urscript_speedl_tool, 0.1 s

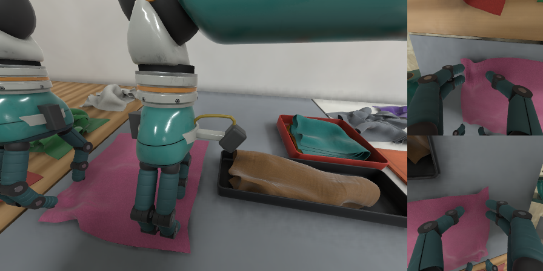R -44 209 104, -5 96 -27, -18 -27 -95, 38, tips 0 -28 146, 12 27 146, -12 27 146. L -232 209 137, -4 97 -26, 16 26 95, 38, tips 0 28 145, 12 -27 146, -12 -26 146. Base. Head 12 38. Camera 248, 0 62 79, 100 0 0

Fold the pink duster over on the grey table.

speedl(in_tool([0.001, 0.008, -0.006, 0.00, 0.00, 0.00]), a=5) # right
rq_move(177) # right
set_thumb([0.000, 0.000, 0.000]) # right
set_index([0.000, 0.000, 0.000]) # right
set_middle([0.000, 0.000, 0.000]) # right
speedl(in_tool([0.001, -0.004, -0.003, 0.00, 0.00, 0.00]), a=5) # left
rq_move(177) # left
set_thumb([0.000, 0.000, 0.000]) # left
set_index([0.000, 0.000, 0.000]) # left
set_middle([0.000, 0.000, 0.000]) # left
set_base([0.000, 0.000, 0.00])
set_head([0.00, 0.00])
